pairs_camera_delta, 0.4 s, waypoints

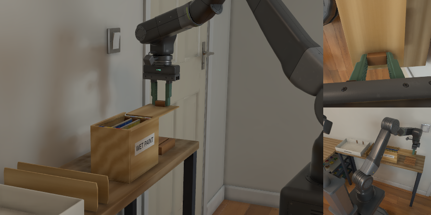R -1 -20 1619, -1 98 20, -92 -9 38, 35. Camera 460, 2 -98 -20

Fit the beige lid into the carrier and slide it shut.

position x=-51 y=+25 z=-122 rotation rx=+0.3 ry=+0.1 rz=-0.2 grip=-35
